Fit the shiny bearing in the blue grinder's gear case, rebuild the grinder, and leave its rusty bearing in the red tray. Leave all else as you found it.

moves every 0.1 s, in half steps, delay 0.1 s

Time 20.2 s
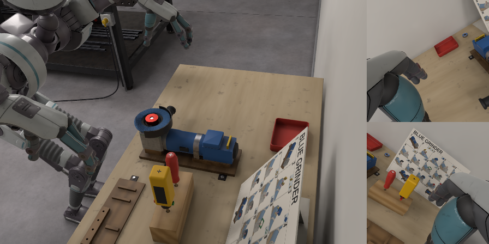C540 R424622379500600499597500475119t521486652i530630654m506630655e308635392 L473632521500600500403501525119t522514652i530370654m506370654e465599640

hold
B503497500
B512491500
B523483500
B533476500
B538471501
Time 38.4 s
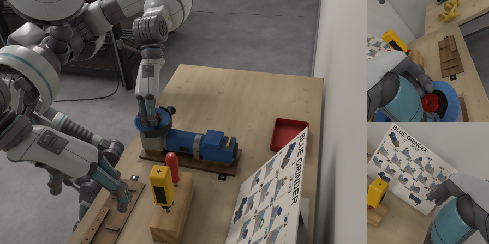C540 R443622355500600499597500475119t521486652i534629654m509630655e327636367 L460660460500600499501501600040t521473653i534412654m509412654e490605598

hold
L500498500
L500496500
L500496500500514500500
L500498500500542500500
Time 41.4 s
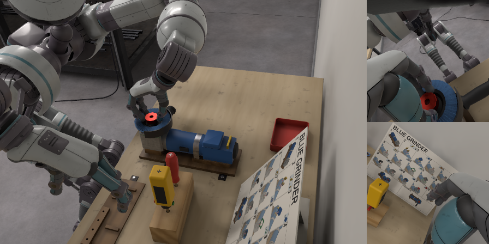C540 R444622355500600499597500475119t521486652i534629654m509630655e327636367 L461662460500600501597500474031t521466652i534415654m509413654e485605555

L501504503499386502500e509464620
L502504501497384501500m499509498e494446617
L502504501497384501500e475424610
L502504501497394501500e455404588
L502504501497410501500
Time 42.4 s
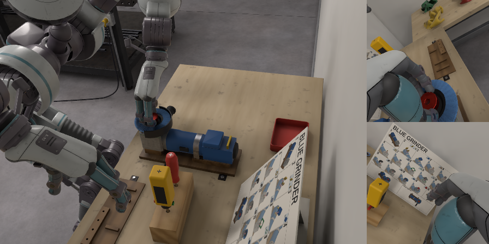C540 R443622355500600499597500475119t521486652i534629654m509630655e327635367 L460661460500600499514501599031t523466652i534415654m509414654e469567592

L503506502500456500500e498500506
L503506502501454498500e501500503
L503506502501450498500e500498496
L504506500500448500500e499498487
L504506500500446500500t498485496e505506484
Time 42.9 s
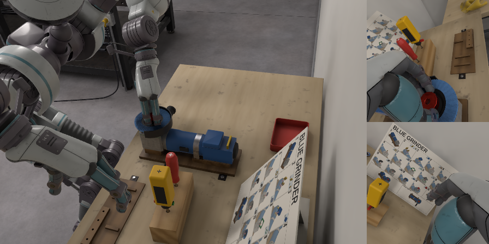C540 R443622355500600499597500475119t521486652i534629654m509630655e327635367 L460661460500600499472501596031t523466652i534415654m509414654e468566593

L504506500501444498500e517520478
L504506500501432498500e527534462
L504506500501416498500e508512436
L504506500501406498500
L504506500502402497500e469474397
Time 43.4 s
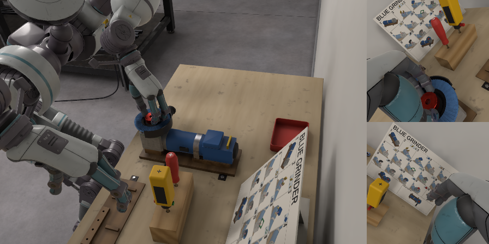C540 R443622355500600499597500475119t521486652i534629654m509630655e327636367 L459661460500600499420501560031t523467652i534416654m509414654e471570584

L506504502502400497500e497518394
L506504502502398497500e523560394
L506504502501396498500
L504504500503396499500e493536400
L502502501504396498500t498482496i499504499m500506498e498544411
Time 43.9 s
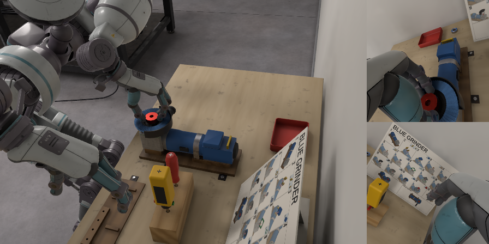C540 R444622355500600499597500475119t521486652i534629654m509630655e327636367 L460661460500600499404500472031t522469653i534418654m508416654e470574558

L502500501504406498500e510560428
L503498502504422498500e512554448
L503494502503450499500
L501486503
L501478503501494498500
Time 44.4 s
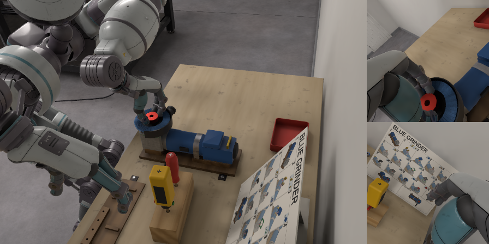C540 R444622355500600499597500475119t521486652i534629654m509630655e327635367 L460661459500600501443501418031t520468653i534417654m509415654e471585542

L501474503t501483496
L500472500t500490498i499503500m500506499
L501470498
L501478498m500506498e489482502
Lt501490498
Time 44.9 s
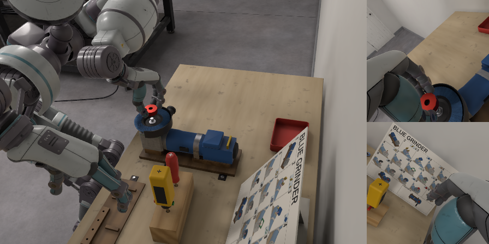C540 R443622355500600499597500475119t521486652i534629654m509630655e327636367 L460653460501600501444501417032t520467653i533416654m509413655e470582543

hold
hold
L500500500
hold
L502500508500506500500
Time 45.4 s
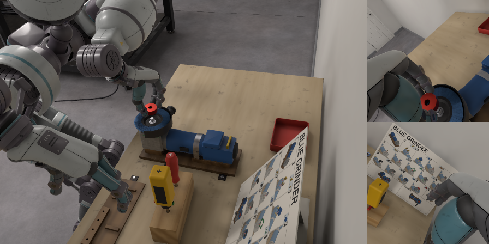C540 R443622355500600499597500475119t521486652i534629654m509630655e327636367 L460653460501600501444501417032t520467653i533416654m509414654e469581543

L510500533500518500500
L518500561500534500500e515476576
L525498590498548499500t501488497i500505499m500507498e522472614
L526496607498556499500t501486496i499506498m500508497e531486641
L529498611499560502500t501484496i499507498m500509497e535504660
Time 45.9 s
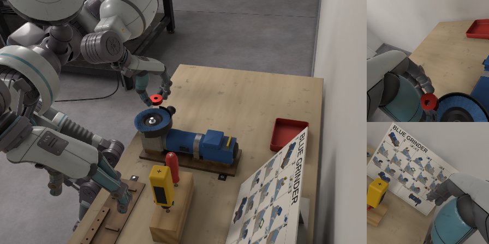C540 R443622355500600499597500475119t521486652i534629654m509630655e327636367 L464653475502600500422502437032t520467653i534416654m509414654e472577559

L531502608499560502500e529518666
L530508602500560500500e521530671
L526518597500558500500e513544668
L521544582500546500500e514556642
L516572565497532501500e514566604
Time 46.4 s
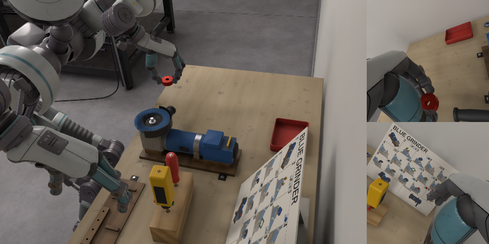C540 R443622355500600499597500475119t521486652i534629654m509630655e327636367 L472656502502600499401502488031t520467653i533416654m509414654e479583603

L510596537499518502500e519562552
L505606515e524558503
L502606501e529556481
L498598499e526552474
L499578502
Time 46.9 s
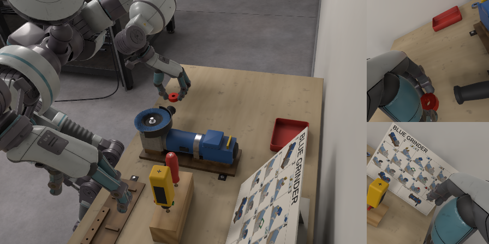C540 R443622355500600499597500475119t521486652i534629654m509630655e327636367 L473682509501600498400501500031t520467653i533416654m509414654e485600615

L499558502
L500536500
L500522500t501490498i499503499m500506498
hold
hold
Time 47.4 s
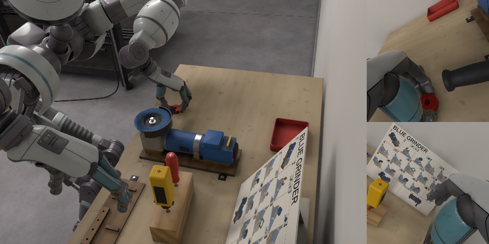C540 R443622355500600499597500475119t521486652i534629654m509630655e327636367 L474694510502600498400502499031t521467653i533416654m509414654e489608612

Lt501488497i499505499m500507498
hold
L500502500t501491498i500504499m500505498
Lt500497500i500501500m500502500
Lt500501500i500499500m500499500
hold
Lt500501500i500499500m500499500
Lt500501500i500499500m500499500
Lt500503500i500497500m500497500
Lt500504500i500496500m500495500
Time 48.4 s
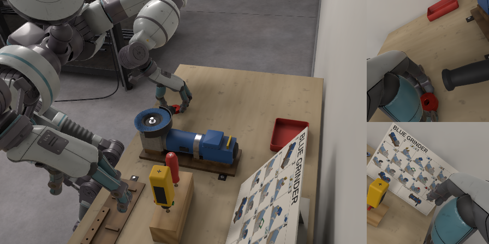C540 R443622355500600499597500475119t521486652i534629654m509630655e327636367 L473694510502600498400502499036t521469653i534414654m509412654e489609612

Lm500497500
Li500499500m500499500
L500496500t500502500i500499500m500501500
L500478500e492478502
L500454500t501502500i500499500
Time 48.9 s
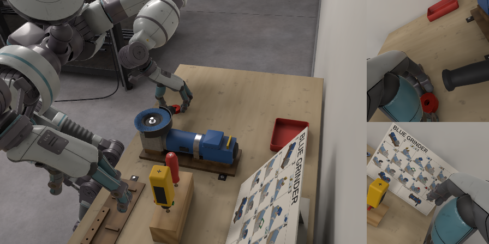C540 R443622355500600499597500475119t521486652i534629654m509630655e327636367 L473694510502600498400502499043t521473653i534411654m509409654e489609612

L500428500i500499500
L500412500t501503500i500497500m500498500
L499398497t500506500i500494500m500495500e472444518
L498394492500502500500t500509500i500491500m500491500e468438513
L494408480500508500500t500511500i500490500m500489500
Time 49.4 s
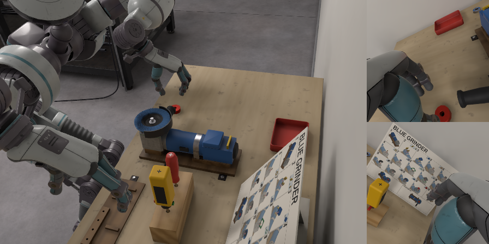C540 R443622355500600499597500475119t521486652i534629654m509630655e327636367 L473671509502600498400502499051t521478653i534406654m509406654e483597616

L489432469500520500500t500511500i500489500m500489500e497494498
L486458463502544501500t500511500i500489500m500489500e512532508
L485474460502564501500t500512500i500489500m500489500
L484484454499572502500t500512500i500489500m500489500
L481488448497574501500t500512500i500489500m500489500e510540518
